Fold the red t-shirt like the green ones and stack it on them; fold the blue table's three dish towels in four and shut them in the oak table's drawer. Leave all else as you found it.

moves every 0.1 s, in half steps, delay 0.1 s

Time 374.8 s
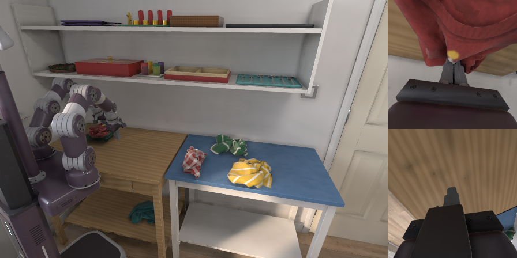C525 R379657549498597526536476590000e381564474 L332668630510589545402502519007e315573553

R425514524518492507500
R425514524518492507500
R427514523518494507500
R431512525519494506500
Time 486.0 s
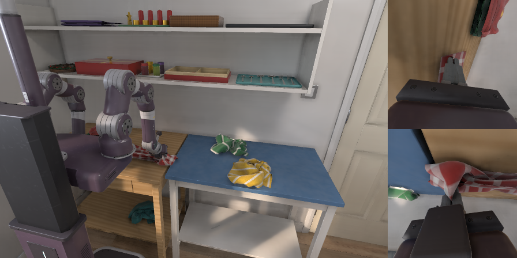C525 R456673528521571568402519510007e442563482 L352675555514556582516417554002e345575517

hold
hold
hold
R501492502 L499498498500500500512
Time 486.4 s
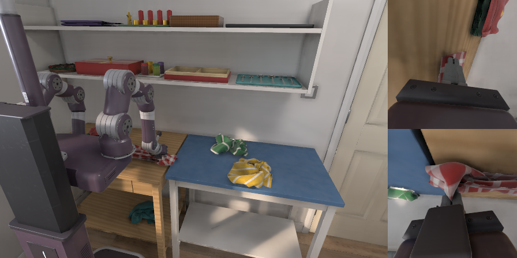C525 R456673528521571568402519510007e442563482 L352675555514556582516417554002e345575517

R501484504 L499498498500500500526
R502478508 L499496496
R503474510 L498494494500500500503
R505464515 L498490488499502503500
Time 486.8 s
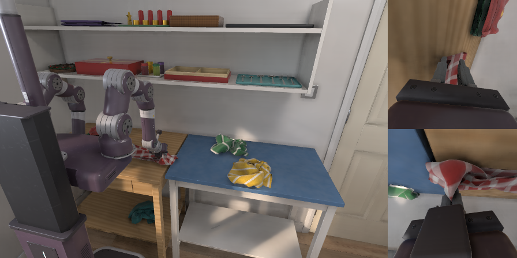C525 R456671529521571568402519510007e442561482 L352675555514556582516417554028e345575517

R507454521 L496482480495504506503
R510442526 L493472473496504508500
R512436532 L492466467496504508503
R515440535 L494464468496504508500
